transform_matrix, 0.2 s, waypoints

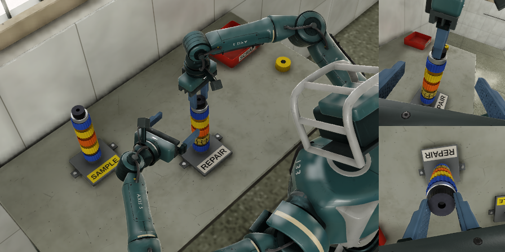R 482 -2 256, 0 0 -100, 5 100 0, 37. L 460 122 280, 10 -96 -27, -99 -11 1, 110. Base. Camera -141 746 1375, 41 -46 -79, -78 -62 -4
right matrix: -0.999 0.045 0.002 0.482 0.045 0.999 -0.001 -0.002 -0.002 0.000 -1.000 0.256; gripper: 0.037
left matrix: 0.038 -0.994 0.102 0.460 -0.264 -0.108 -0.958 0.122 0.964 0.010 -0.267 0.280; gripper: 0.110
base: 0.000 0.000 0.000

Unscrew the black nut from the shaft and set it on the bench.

right matrix: -0.910 -0.414 -0.007 0.482 -0.414 0.910 0.001 -0.003 0.006 0.004 -1.000 0.256; gripper: 0.027
left matrix: 0.038 -0.994 0.102 0.460 -0.264 -0.108 -0.958 0.121 0.964 0.009 -0.267 0.280
